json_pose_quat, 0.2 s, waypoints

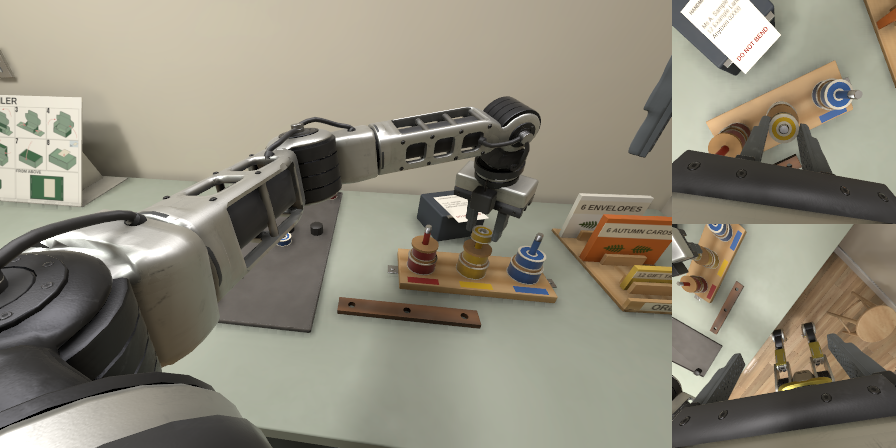R 399 14 381, 0 0 -100, 0 -100 0, 110. L 619 226 122, 25 1 -97, 4 -100 0, 37. Base. Head 48 34. Camera 100 66 448, 56 61 -56, 74 -67 0
{"right": {"position": [0.399, 0.014, 0.381], "rotation": [0.000, -1.000, 0.000, 0.000], "gripper": 0.110}, "left": {"position": [0.619, 0.226, 0.122], "rotation": [0.004, -0.992, -0.020, -0.124], "gripper": 0.037}, "base": [0.000, 0.000, 0.000], "head": [0.832, 0.593]}

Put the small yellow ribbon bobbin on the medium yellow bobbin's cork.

{"left": {"position": [0.619, 0.226, 0.118], "gripper": 0.031}}
